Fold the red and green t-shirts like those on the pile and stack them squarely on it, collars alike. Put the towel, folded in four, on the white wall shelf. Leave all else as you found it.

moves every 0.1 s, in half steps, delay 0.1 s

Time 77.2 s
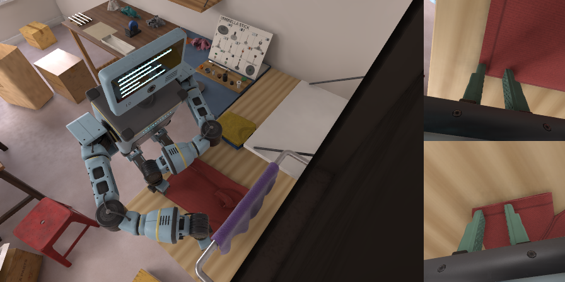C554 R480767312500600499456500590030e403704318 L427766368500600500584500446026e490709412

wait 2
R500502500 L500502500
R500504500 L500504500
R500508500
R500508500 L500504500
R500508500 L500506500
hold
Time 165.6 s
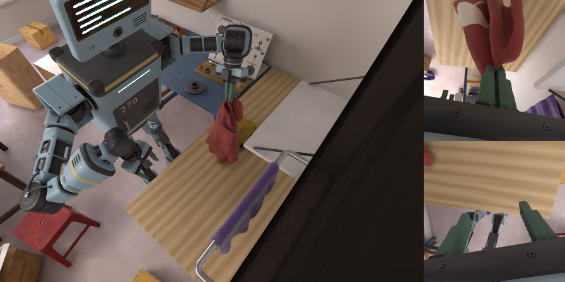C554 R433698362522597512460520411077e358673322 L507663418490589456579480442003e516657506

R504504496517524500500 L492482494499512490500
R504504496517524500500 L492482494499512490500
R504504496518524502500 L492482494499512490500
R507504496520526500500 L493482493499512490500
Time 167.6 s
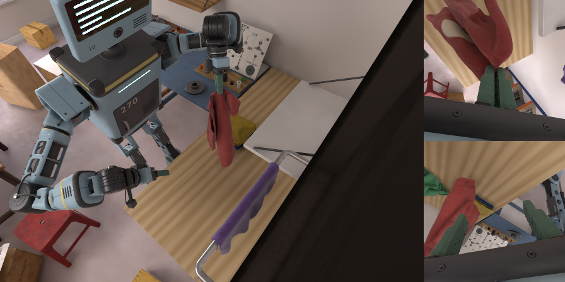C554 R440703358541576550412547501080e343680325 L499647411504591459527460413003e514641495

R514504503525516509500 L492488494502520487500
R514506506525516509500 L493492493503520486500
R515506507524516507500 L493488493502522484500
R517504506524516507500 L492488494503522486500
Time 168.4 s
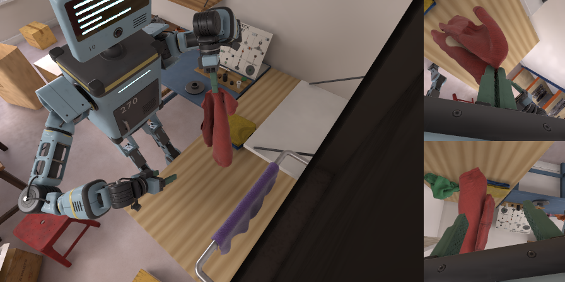C554 R447705360546560565411527537080e346686326 L495642408510591459490460409003e512635491

R518504510524516507500 L492490494502522487500e494480503
R520508512524516510500 L493492496502520487500e496488496
R523504509525516509500 L493492493503520486500e494488491
R523504509525516509500 L493492493502522484500
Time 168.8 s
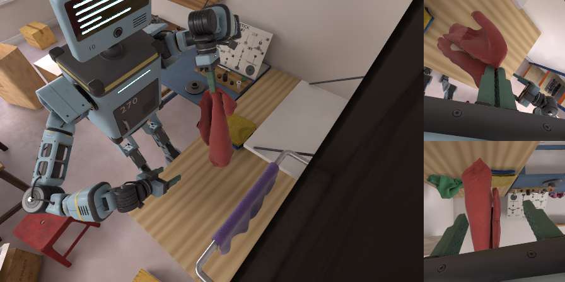C554 R451706363550551570415514551080e347688327 L494641407513590459472464411003e511631491

R518504510524514507500 L492494494502520487500
R511506509514510506500 L494496497501512493500
R504500501504504501500 L499498499500504497500
hold
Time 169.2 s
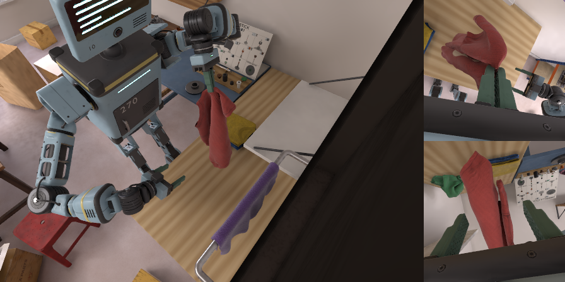C554 R455707365554542572420500560080e348691328 L492639406515590458457468415003e510629490

R500500500
hold
hold
hold
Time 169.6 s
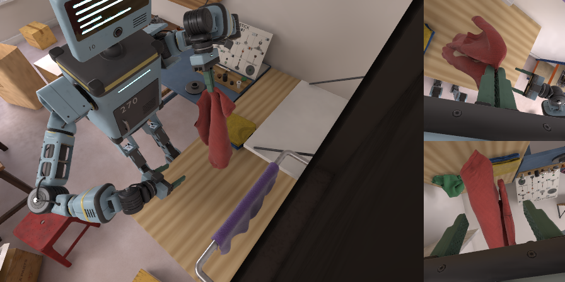C554 R455707364555542572420500560080e348691328 L492639406516589458457468416003e510630490

hold
hold
hold
hold
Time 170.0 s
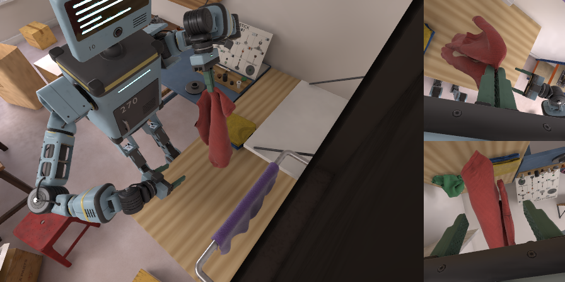C554 R455707365555542572420500560080e348691328 L492639406516589458457468416003e510630490

hold
hold
hold
hold
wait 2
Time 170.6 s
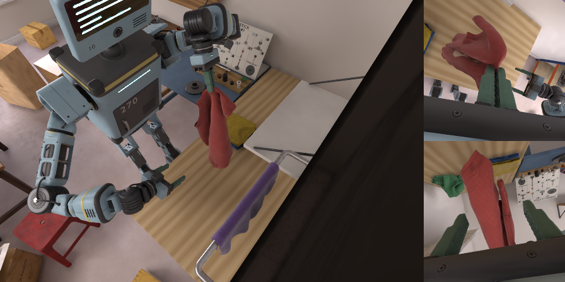C554 R455707365555542572420500560080e348691328 L492639406516589458457468416003e510630490

R503480525506500494465
R508460551514500489500
R513458562517498486500
R518466561516498487500
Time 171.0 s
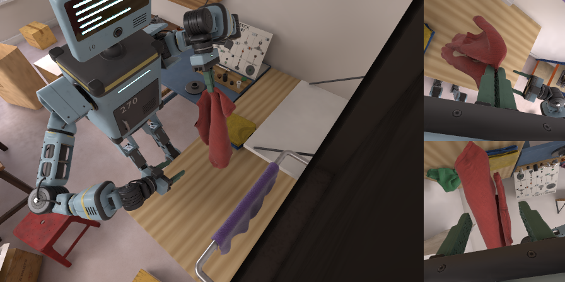C554 R456703370556536574420500560061e348692329 L492639406516589458457468416003e510630490

R525476560514500489500
R530484560513500490500
R535490561511500492500
R535494558510500493500
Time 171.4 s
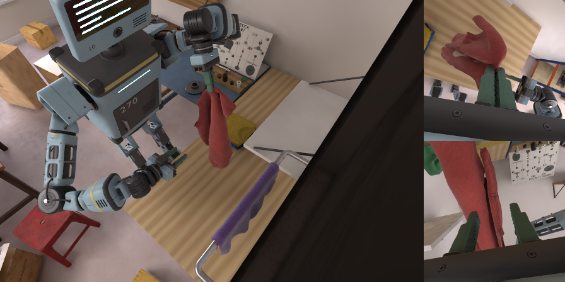C554 R461697383558523578420500560045e353698331 L492639406516589458457468416003e510630490

R522498537507500496500
hold
hold
R499500499
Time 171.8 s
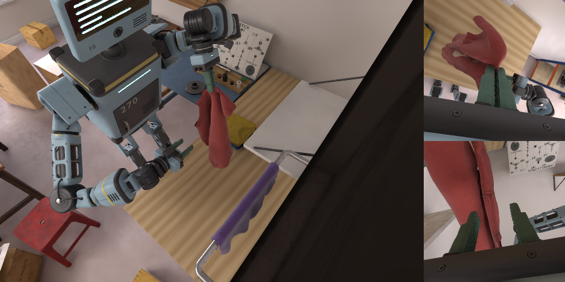C554 R466696391559517579420500560045e359702334 L492639406516589458457468416003e510630490

hold
hold
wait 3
R503502503500500500491
R518508521
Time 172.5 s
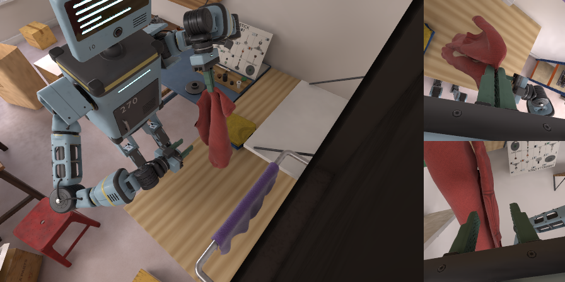C554 R466696391559517579420500560045e359702334 L492639406516589458457468416003e510630490

R536514543
R543518553
R542520554
R538518550
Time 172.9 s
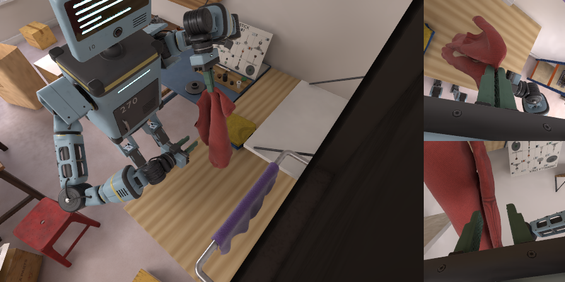C554 R472699399559517579420500560036e366704336 L492639406516589458457468415003e510630490

R535514544
R529512536
R521510527e528498506
R511504514e514494500
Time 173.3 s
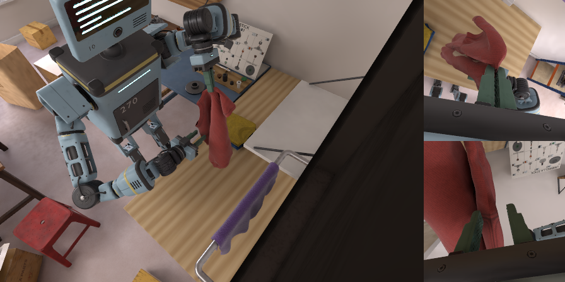C554 R480702408559517579420500560036e375707340 L492639406516589458457468416003e510630490

R504502504e506498500
hold
L500500500
hold
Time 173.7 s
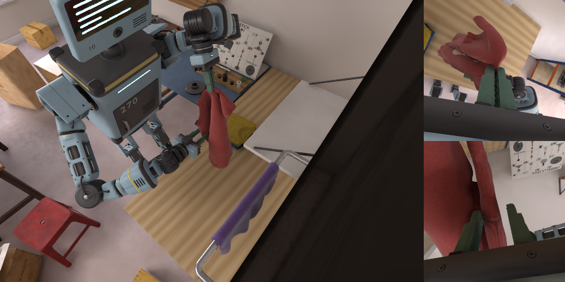C554 R481703410559517579420500560036e377706340 L492639406516589458457468416003e510630490

R499500499499500501464
hold
R500500500500500500500
hold
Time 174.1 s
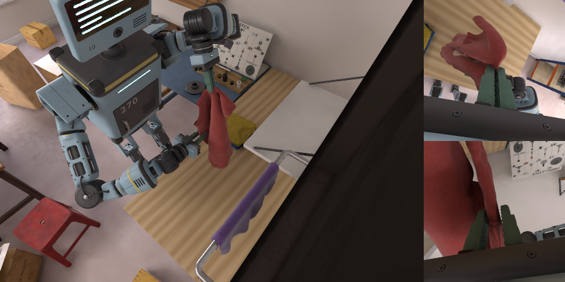C554 R481703410559518579420500560013e377706340 L492639406516589458457468416003e510630490

hold
hold
R496496496
R492492489
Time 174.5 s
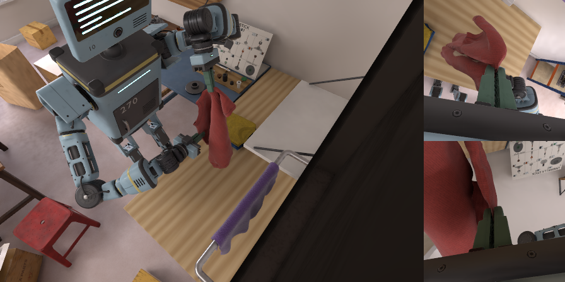C554 R481703410559518579420500560003e377706340 L492639406516589458457468416003e510630490

R490492487
hold
R499498499
hold
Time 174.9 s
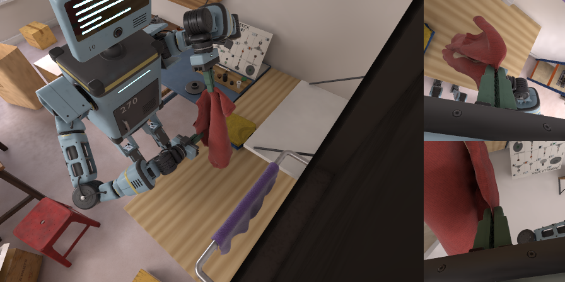C554 R480701408559518579420500560003e376705339 L492639406516589458457468416003e510630490

R500500500
hold
hold
hold
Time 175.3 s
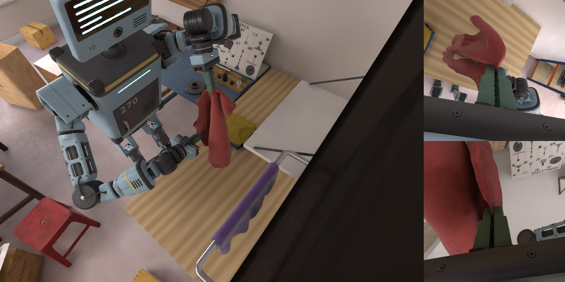C554 R480701408559518579420500560003e376705339 L492639406516589458457468416003e510630490

hold
hold
hold
hold
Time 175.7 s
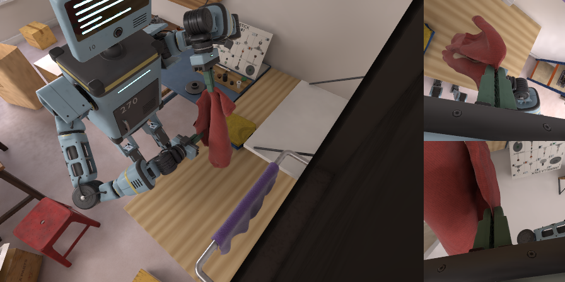C554 R480701408559518579420500560003e376705339 L492639406516589458457468416003e510630490

hold
hold
hold
hold
R485488476490506504500 L503494503497490503500
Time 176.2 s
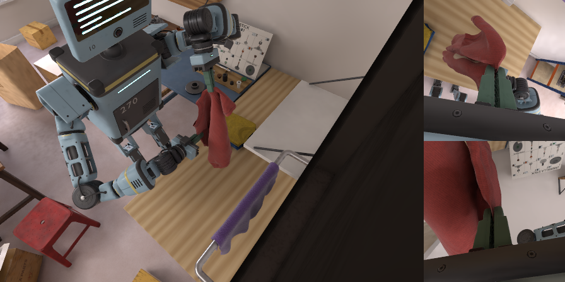C554 R480701408559518579420500560003e376705339 L492639406516589458457468416003e510630490

R469476452482510510500 L504490504494478508500
R464468443477512511500 L501488504493472510500
R464470446479510512500 L501492504494472511500
R467466446479510512500 L504494504493472510500
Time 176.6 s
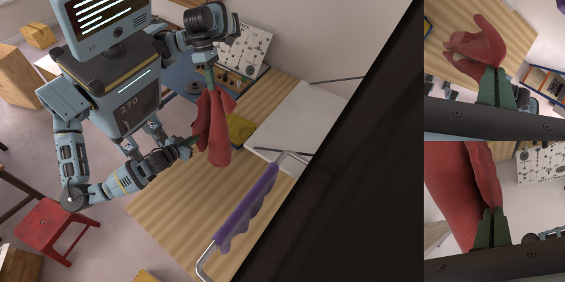C554 R474697400562529573424503564003e370696332 L493638406517589457470463412003e510629491

R468466447479512512500 L503494503491472511500
R468464447477512511500 L500496500491472511500
R468462447476510510500 L499498499491472511500
R469460449476510510500 L499500499491472511500
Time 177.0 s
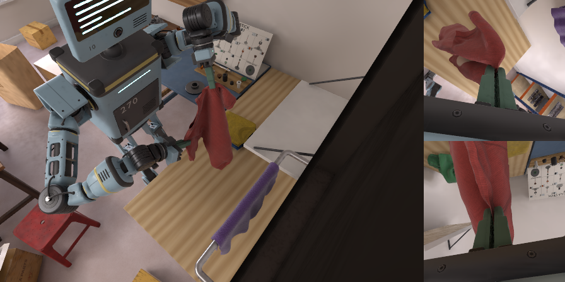C554 R467690389564546561429507570003e363683325 L493636407519588456493457410003e510628492

R471460450476510510500 L499502501493472513500
R472460452476510510500 L499502501493472513500
R472458452476510510500 L497500500491472511500
R474456453476508510500 L494502497491472511500
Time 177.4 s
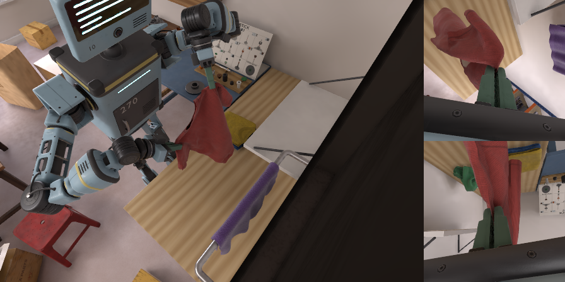C554 R461681378565560547433515573003e358672322 L493637407520587455516452414003e510628492

R475454454476508510500 L494504497491472511500
R476454456474508508500 L494508494491472511500
R476452456474508508500 L493508493491474511500
R478450457474508508500 L489510491491474511500
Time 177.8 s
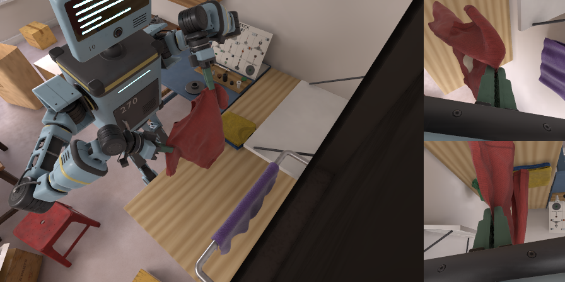C554 R455672368563572530436525573003e357663321 L492638406523586454537449423003e510628492

R479450459474506508500 L489512491491474511500
R481450460474506508500e507454501 L487512490490472513500
R482448464474506508500 L489512489490472513500
R483446466473504507500 L486514489491474511500
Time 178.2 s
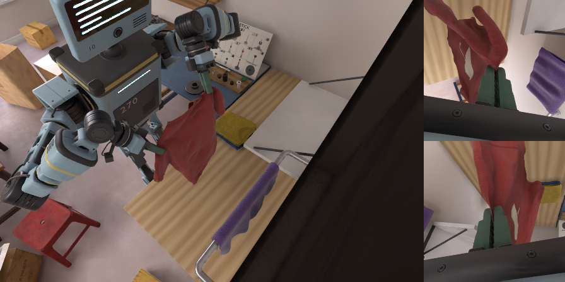C554 R451661359559580513438534571003e358654321 L489640404524585453556448436003e510629490

R485446464473504507500 L483516486490474513500
R485444464473506507500 L483516483490474513500
R488448470476504507500 L483516483491476511500e495494486
R493468482484502504500 L490510490494484508500e496494493
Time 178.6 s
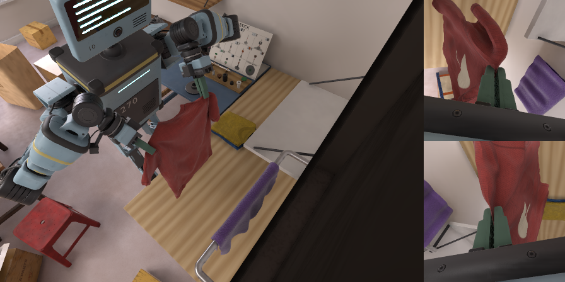C554 R447649351555583494439545565003e361645322 L486643401526584452572450452003e509629487

L496502499
R500498500
L500500500
R500500500
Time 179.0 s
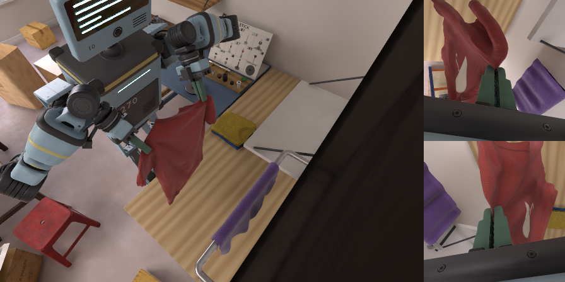C554 R446645349553584488438548562003e362642322 L485645400526584452577452459003e509629486

hold
hold
hold
hold
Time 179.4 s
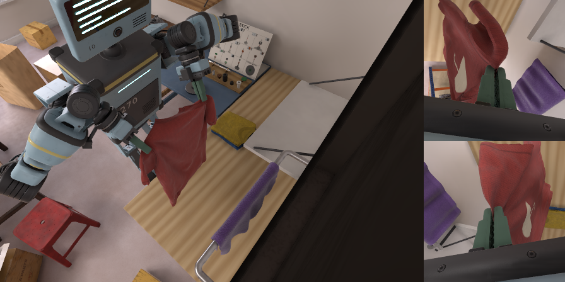C554 R446645349553584488438548562003e362642322 L485645400526584452577452458003e509629486

hold
hold
hold
hold
